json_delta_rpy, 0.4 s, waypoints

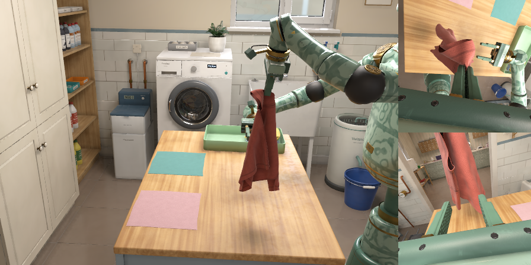R 531 -94 256, 1 99 -13, 100 -1 0, 50. L 523 64 480, 10 -30 -95, 0 -95 31, 3. Base. Camera 668 1228 778, 6 -93 -36, -100 -7 1

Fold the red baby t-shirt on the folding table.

{"right": {"position": {"x": -11.8, "y": 31.5, "z": -14.6}, "rotation": {"roll": 0.0, "pitch": 0.0, "yaw": -0.4}, "grip": 0.38}, "left": {"position": {"x": 0.1, "y": -0.1, "z": 0.3}, "rotation": {"roll": 0.0, "pitch": 0.0, "yaw": -0.1}}, "base": {"forward": 0.0, "left": 0.1, "turn_left": 0.0}}
